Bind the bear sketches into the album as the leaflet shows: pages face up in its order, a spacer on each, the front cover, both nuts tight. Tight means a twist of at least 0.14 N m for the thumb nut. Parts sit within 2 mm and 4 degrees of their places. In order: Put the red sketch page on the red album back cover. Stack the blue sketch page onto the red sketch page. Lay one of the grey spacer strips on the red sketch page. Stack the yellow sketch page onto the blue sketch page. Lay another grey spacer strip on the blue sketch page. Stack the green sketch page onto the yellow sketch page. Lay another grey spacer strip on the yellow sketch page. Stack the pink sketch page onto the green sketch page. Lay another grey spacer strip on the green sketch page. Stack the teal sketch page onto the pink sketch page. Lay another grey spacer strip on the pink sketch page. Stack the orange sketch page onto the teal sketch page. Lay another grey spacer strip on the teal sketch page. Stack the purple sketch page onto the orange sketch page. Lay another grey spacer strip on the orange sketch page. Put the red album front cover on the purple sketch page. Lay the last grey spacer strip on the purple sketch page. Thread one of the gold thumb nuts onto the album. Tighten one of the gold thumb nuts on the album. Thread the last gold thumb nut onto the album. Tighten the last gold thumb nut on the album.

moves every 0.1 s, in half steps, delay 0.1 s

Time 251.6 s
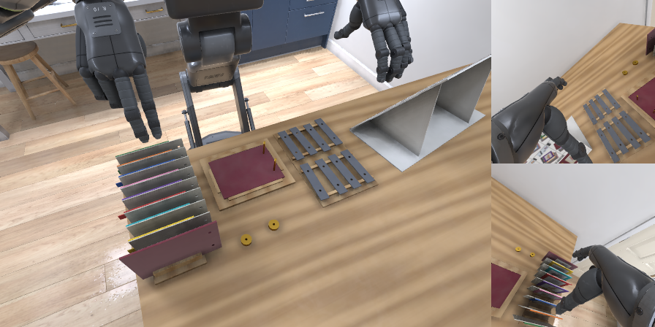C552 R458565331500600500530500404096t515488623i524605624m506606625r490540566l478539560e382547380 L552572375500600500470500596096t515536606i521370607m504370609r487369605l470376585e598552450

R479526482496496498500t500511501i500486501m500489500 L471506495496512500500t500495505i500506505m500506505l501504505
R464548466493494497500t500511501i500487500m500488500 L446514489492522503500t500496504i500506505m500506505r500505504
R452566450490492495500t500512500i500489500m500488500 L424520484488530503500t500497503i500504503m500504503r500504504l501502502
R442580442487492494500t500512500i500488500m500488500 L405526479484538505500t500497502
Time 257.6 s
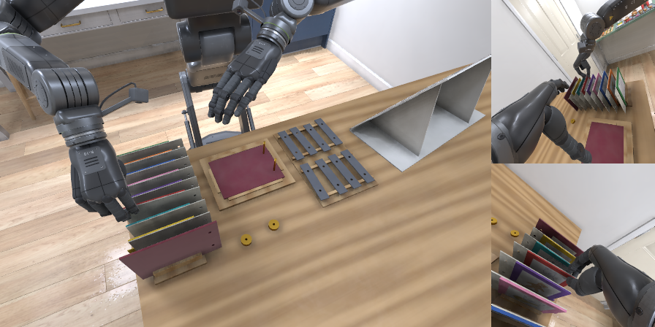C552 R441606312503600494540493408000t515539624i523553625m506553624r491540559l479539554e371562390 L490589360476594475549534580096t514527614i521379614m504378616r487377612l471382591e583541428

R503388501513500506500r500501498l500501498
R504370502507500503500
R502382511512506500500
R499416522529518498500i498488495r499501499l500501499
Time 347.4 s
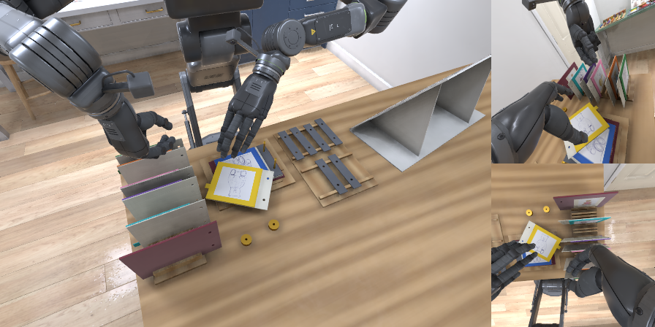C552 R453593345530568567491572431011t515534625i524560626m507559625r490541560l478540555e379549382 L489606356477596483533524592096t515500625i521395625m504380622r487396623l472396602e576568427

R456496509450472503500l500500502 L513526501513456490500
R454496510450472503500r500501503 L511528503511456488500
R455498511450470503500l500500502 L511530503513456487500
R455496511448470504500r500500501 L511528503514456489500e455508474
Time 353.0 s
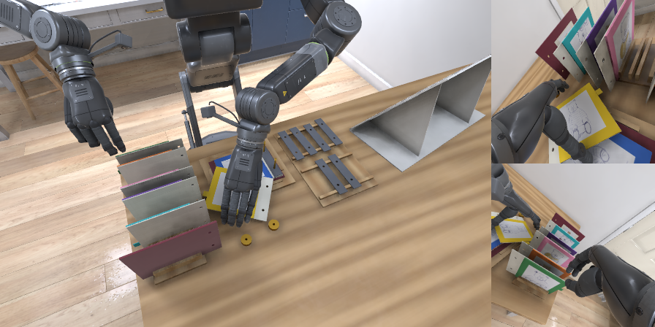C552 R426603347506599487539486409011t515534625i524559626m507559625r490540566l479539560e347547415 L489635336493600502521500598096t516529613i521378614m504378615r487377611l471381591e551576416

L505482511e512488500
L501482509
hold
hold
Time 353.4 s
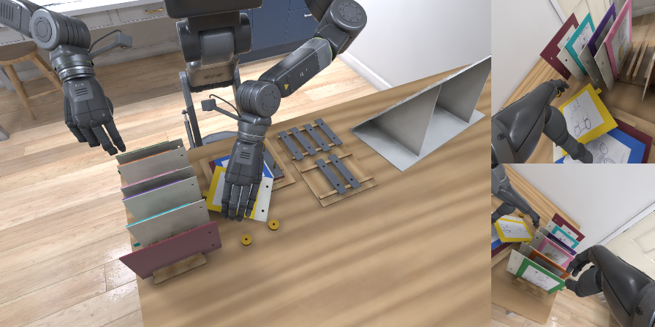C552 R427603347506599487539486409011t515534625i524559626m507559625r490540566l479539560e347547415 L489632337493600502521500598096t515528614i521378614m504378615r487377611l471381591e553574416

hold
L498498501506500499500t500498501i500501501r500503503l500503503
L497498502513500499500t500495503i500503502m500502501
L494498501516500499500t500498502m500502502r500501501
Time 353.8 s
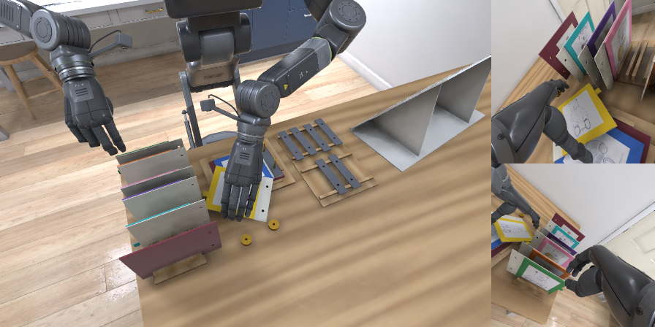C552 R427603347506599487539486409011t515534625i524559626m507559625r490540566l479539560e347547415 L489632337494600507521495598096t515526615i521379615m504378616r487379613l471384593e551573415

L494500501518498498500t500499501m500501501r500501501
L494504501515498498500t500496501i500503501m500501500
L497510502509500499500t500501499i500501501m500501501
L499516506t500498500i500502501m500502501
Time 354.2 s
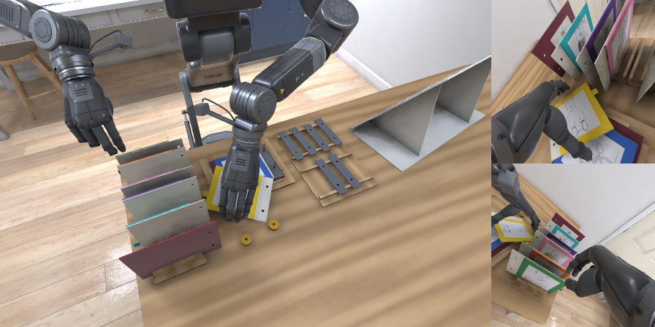C552 R426603347506599487539486409011t515534625i524559626m507559625r490540566l479539560e347547415 L487634338495598517520484597096t515523616i521382616m504380617r487380614l471384594e546572413

L500516507t500502500i500499500m500501501
L500508504500500500500
hold
L501498502
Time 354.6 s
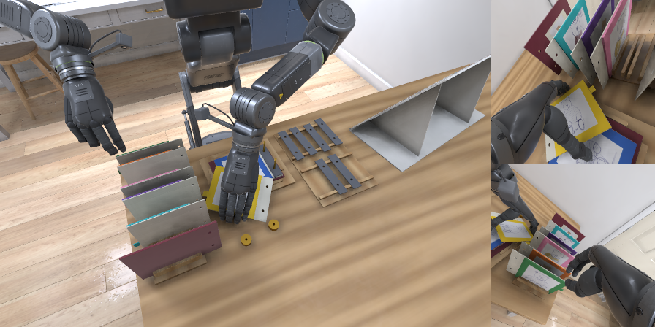C552 R427603347506599487539486409011t515534625i524559626m507559625r490540566l479539560e347547415 L487636338495598518520484597096t515525616i521381616m504381618r487380614l471384594e545573413

hold
Lt500498501i500504502m500503502r500505503l500503502
Lt500494503i500506504m500505503r500507504l500505504
Lm500505503r500506504l500505504
Li500505503m500505503r500506503l500505504
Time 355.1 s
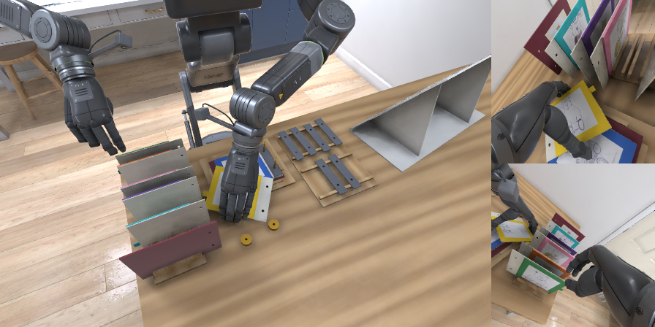C552 R426603347506599487539486409011t515534625i524559626m507559625r490540566l479539560e347547415 L487636338495598518520484597096t515520619i521386620m504386621r488386618l471389597e545573413

Li500506503m500504503r500504502l500504503
Lt500499501m500505503
Lt500501499i501500500m500501500r500503502l500503502
Lt500496501i500501500
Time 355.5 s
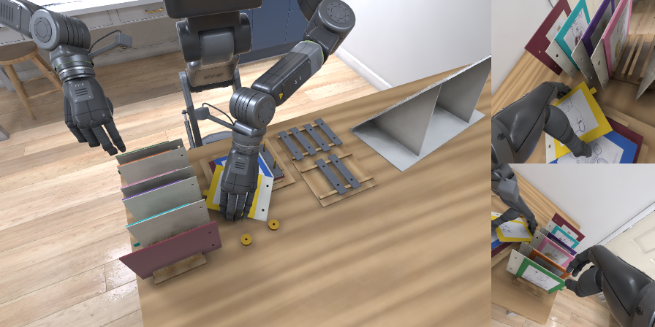C552 R426603347506599487539486409011t515534625i524559626m507559625r490540566l479539560e347547415 L487636338494598517520484597096t515520619i521390622m504388623r488391620l471393601e546573413

Lt500493502i500502501m500501500
Lt500494502i500503501m500502500r500503501
Lt499495501i500506502m500505501r500504501l501502501
Li500507503m500505502r500505501
Li500507503m500503502
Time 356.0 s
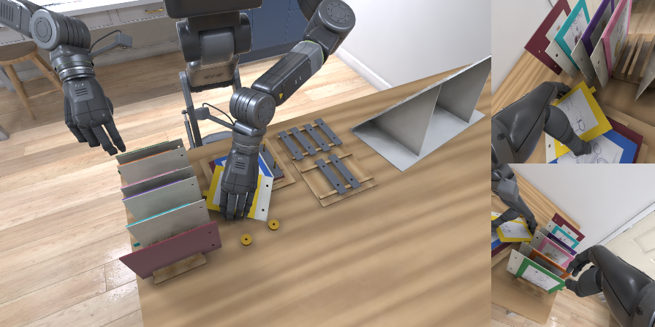C552 R426603347506599487539486409011t515534625i524559626m507559625r490540566l479539560e347547415 L487636338495598517520484597096t516516620i521389621m504390622r487391621l472396602e546573413

Li500504502m500502501l500501501
Lt499497501m500501500r500503501
hold
Ll500498499
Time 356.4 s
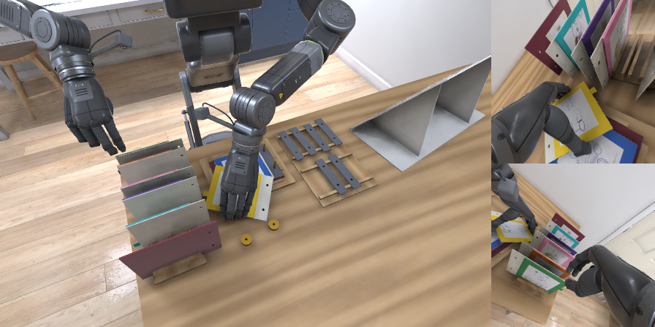C552 R426603347506599487539486409011t515534625i524559626m507559625r490540566l479539560e347547415 L487636338494598517520484597096t516517620i521389622m504390623r487391621l472397603e546573414

Lt499496501
hold
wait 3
L500500504
L501498506499498498500
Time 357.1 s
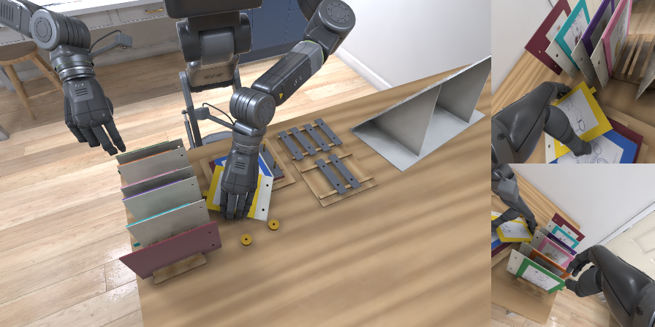C552 R426603347506599487539486409011t515534625i524559626m507559625r490540566l479539560e347547415 L487636338494598517520484597096t516517620i521389622m504390623r487391621l472395602e546573414

L503496508497498499500
L501494509494498499500
L502494511494498499500
L501492513494498499500
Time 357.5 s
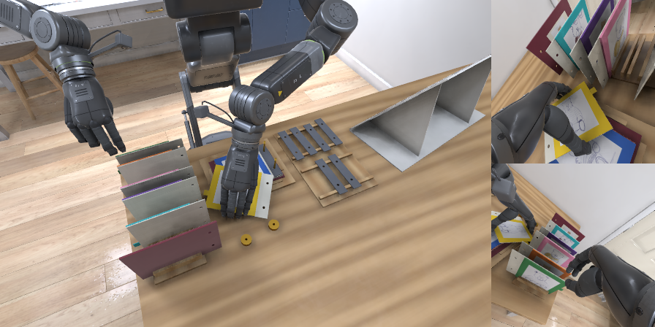C552 R427603347506599487539486409011t515534625i524559626m507559625r490540566l479539560e347547415 L487636339495599514519487597096t516517620i521389622m504390623r487391621l472395602e548573414

L501490513493496497500
L501490516491496496500i500504501
L502490518491496496500
L502492518491496496500e517498504
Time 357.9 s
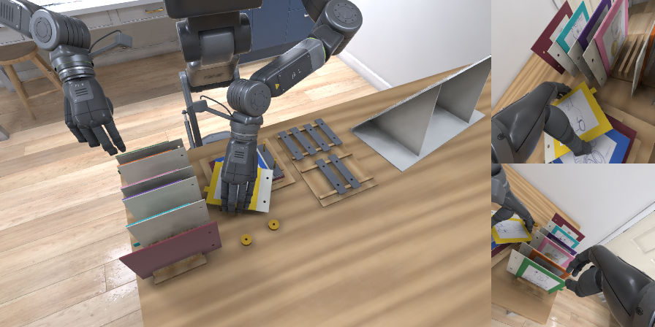C552 R426603347506599487539486409011t515534625i524559626m507559625r490540566l479539560e347547415 L487634342497600508516493598096t516517620i521389622m504390623r487391621l472395602e551574416

L502492518491496496500
L501492516489496497500
L500492514492496498500
L501496513493496497500
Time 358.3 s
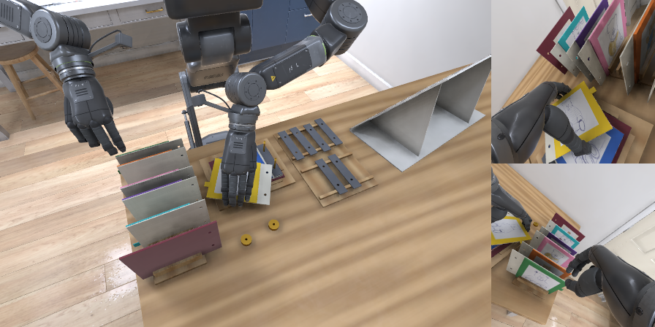C552 R427603347506599487539486409011t515534625i524559626m507559625r490540566l479539560e346547415 L488633345499600501512499599096t516517620i521389622m504390623r487391621l472395602e554574417

L503496512493496497500
L502496511494498499500
L501496509496498498500
L501496506497498499500
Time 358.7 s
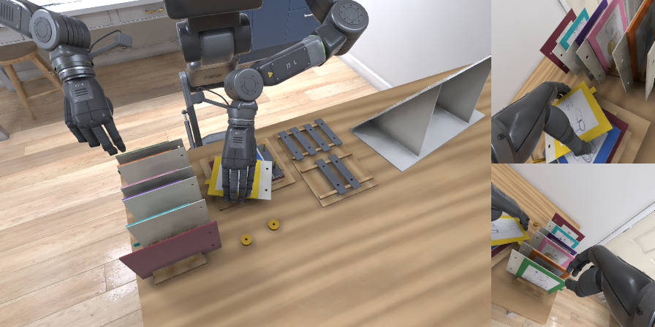C552 R426603347506599487539486409011t515534625i524559626m507559625r490540566l479539560e346547415 L488633347501600497510503599096t516517620i521389622m504390623r487391621l472395602e555575418

L500496504497500499500
hold
hold
hold
L501484502
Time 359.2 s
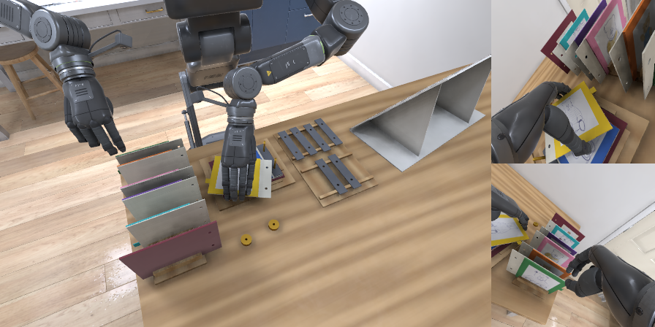C552 R426603347506599487539486409011t515534625i524559626m507559625r490540566l479539560e346547415 L488633347501600496510504599096t516517620i521389622m504390623r487391621l472395602e556576418

L498472501
L498462501
L497460502
L500464504500496500500
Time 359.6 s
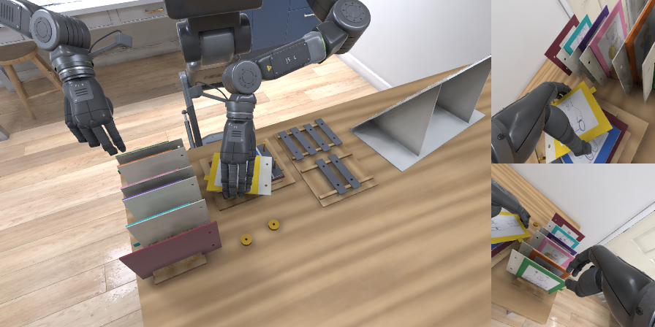C552 R426603347506599487539486409011t515534625i524559626m507559625r490540566l479539560e346547415 L487627347501600496510504599096t516517620i521389622m504390623r487391621l472395602e556573417

L503472505500490500500e499486494
L505482508500484500500e498492497
L507490512500482500500e496498498
L510496515500478500500
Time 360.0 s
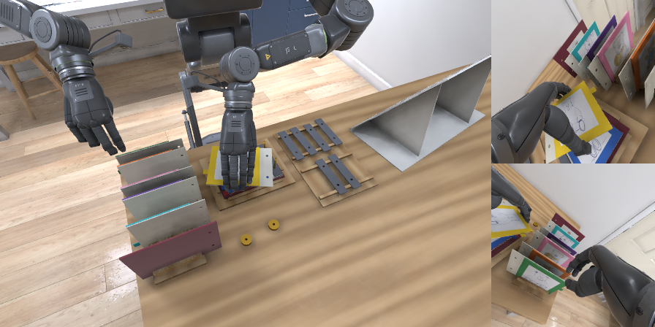C552 R426603347506599487539486409011t515534625i524559626m507559625r490540566l479539560e347547415 L488622348502600496502504600096t516517620i521389622m504390623r487391621l472395602e556571416

L511496517500474500500
L511498517500474500500
L511498517500474500500
L510498515500476500500
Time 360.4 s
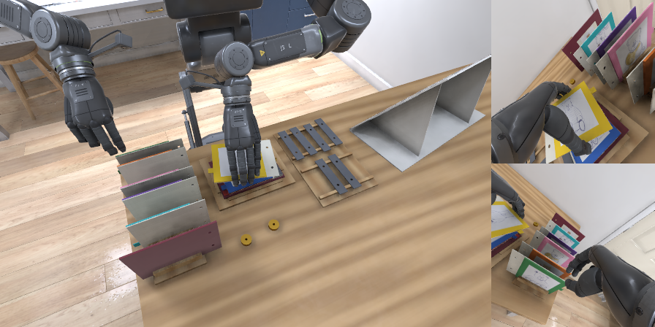C552 R426603347506599487539486409011t515534625i524559626m507559625r490540566l479539560e347547415 L490622351502600496483504598096t516517620i521389622m504390623r487391621l472395602e555573417

L510496513500478500500
L509498511500482500500
L506498510500484500500
L505498508500488500500
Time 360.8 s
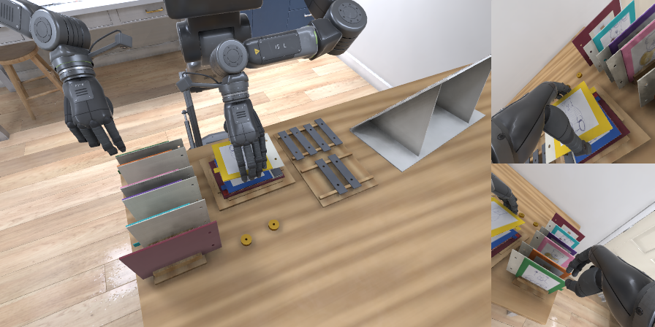C552 R426603347506599487539486409011t515534625i524559626m507559625r490540566l479539560e347547415 L492622353502600496468504595096t516517620i521389622m504390623r487391621l472395602e553575417

L504496507500492500500
L503496505500496500500
L502498503500496500500
L502498503
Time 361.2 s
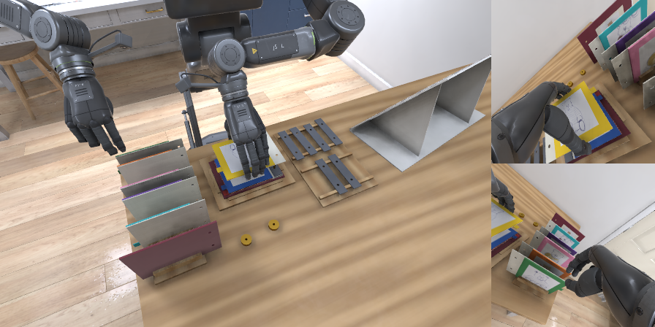C552 R426603347506599487539486409011t515534625i524559626m507559625r490540566l479539560e347547415 L492622354503600496463504593096t516517620i521389622m504390623r487391621l472395602e552575417

hold
hold
hold
R501512502 L500510504
R498526501 L498520508e496504500
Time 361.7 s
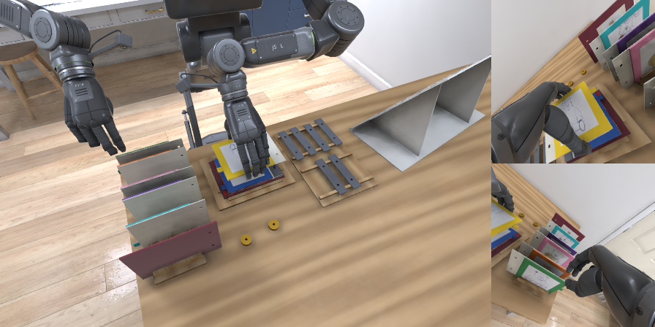C552 R426603347506599487539486409011t515534625i524559626m507559625r490540566l479539560e347547415 L492622354503600496462504592096t516517620i521389621m504390623r487391621l472395602e552576417

R498530504 L498520508
R499524503 L500512504500500500500
R501522502 L502510503
R501520502 L501508502
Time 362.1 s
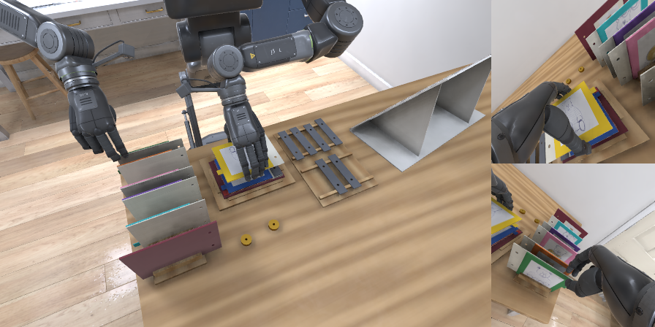C552 R426609347506599487539486409011t515534625i524559626m507559625r490540566l479539560e347548414 L492626355503600497462504592096t516517620i521389622m504390623r487391621l472395602e552577417

R502510503
L501500502
hold
R501498502
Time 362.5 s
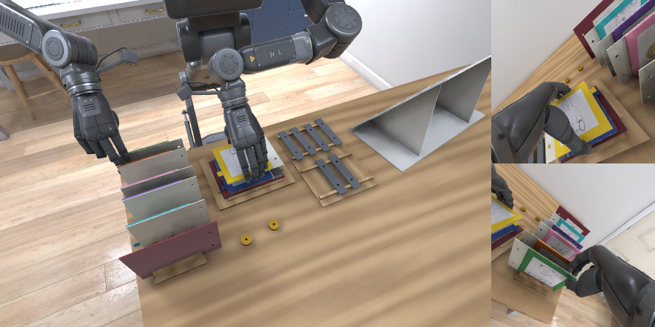C552 R426612347506599487539486409011t515534625i524559626m507559625r490540566l479539560e347549414 L492627355503600497462504592096t516517620i521389622m504390623r487391621l472395602e552577417

hold
L503500501
L503502501
L501506502
L501508502
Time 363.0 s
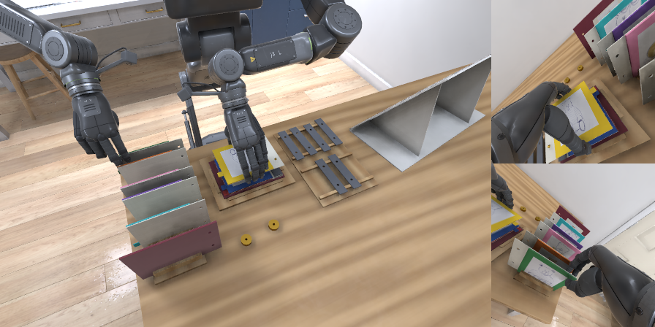C552 R426612347506599487539486409011t515534625i524559626m507559625r490540566l479539560e347549414 L492628355503600497462504592096t516517620i521389622m504390623r487391621l472395602e552578418

hold
hold
hold
Rt500506500i500494500m499495500 L500506504
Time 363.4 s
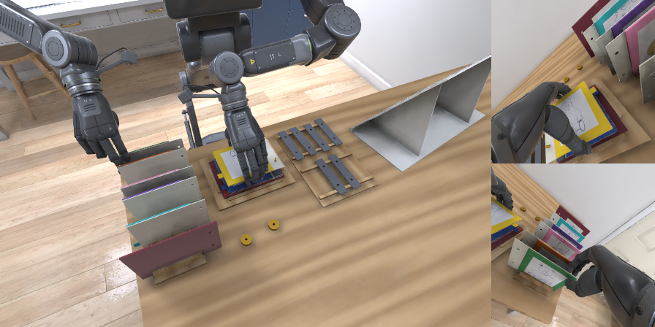C552 R426612347506599487539486409011t515534625i524559626m507559625r490540566l479539560e347549414 L492629355503600497462504592096t516517620i521389622m504390623r487391621l472395602e552578418

L500516504
Rt500506499i500493499m500495500 L501520502
Rt500501499i499498499 L501520502
Rt501511496i498494498m500496498r500500499l500501499 L501516502
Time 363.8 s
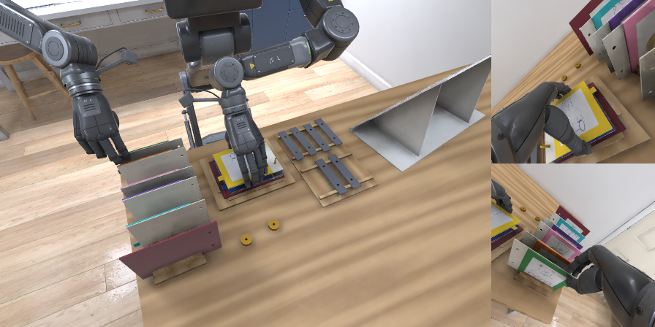C552 R426612347506599487539486409002t515537625i524554626m507554626r490540566l479539560e347549414 L492633355503600497462504592096t516517620i521389621m504390623r487391621l472395602e551580419

Rt502521492i497491496m499493495r500500497l501500498 L501510502
Rt503527489i497487495m499490494l501500497
Rr500500497l501501497
Ri497487494m499489494r500500497l501501497
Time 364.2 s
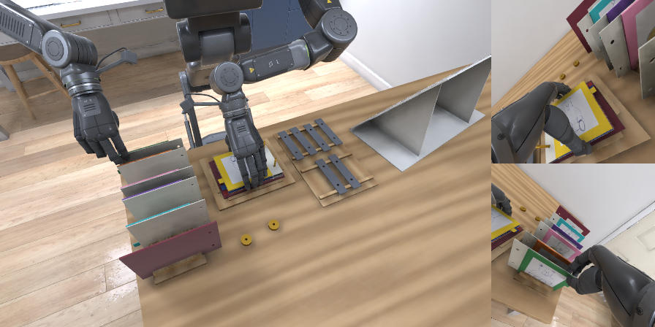C552 R426612347506599487539486409000t515540624i524554626m507554625r490540563l479539556e347549414 L492635355503600497462504592096t516517620i521389622m504390623r487391621l472395602e551581419

Rt503524489r500500497
Rr500500497l500500498
R501494502501500502500 Lt499497501i500503501r500503501
R502480499507502503500r500501497l500500498 Lt500499500i500501500m500501500r500501500
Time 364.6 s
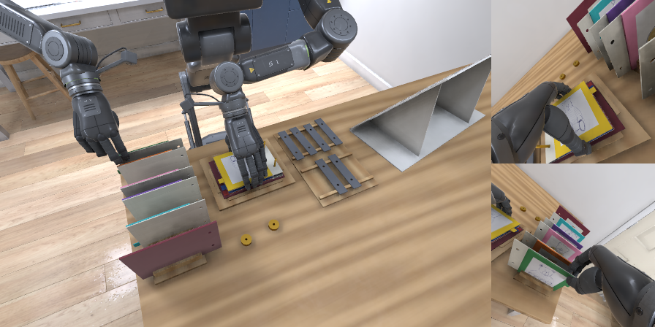C552 R426611347505599487539486409000t515540624i523554625m507554625r490540559l479540554e347549414 L492635355503600497462504592096t516517620i521389621m504390623r487391621l472395602e551581419

R503460498513502506500 Lt500501500i500499500m500499500r500499500
R505430497517500508500 Lt500501499i500499499m500498499r500499499l500498499
R503406498516498507500r500501499l500501499 Lt500502499i500498499m500498499r500498499l500497498
R503386501509500504500e508470486 Lt500503499i500498498m500497498r500497498l500497498
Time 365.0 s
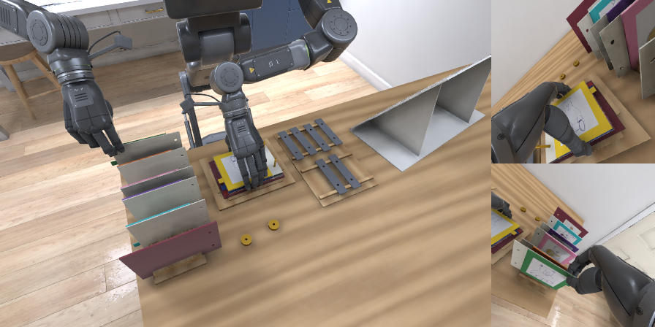C552 R426598346501600498539498408000t515540624i523554625m507554625r490541557l479540552e349547411 L492635355503600497462504592096t516519619i521388620m504388622r487389620l472394601e551581419

R502382503504500502500 L501494502t502506497i500493495m500493495r500493496l500493495
R502402503r499501499l500501499 L502482503t499508495i500491493m500490493r501491493l499488490
R502432503 L501466502t498507496e502480492
R502464503 L501456502t498504497r500494495l500495495e503474489
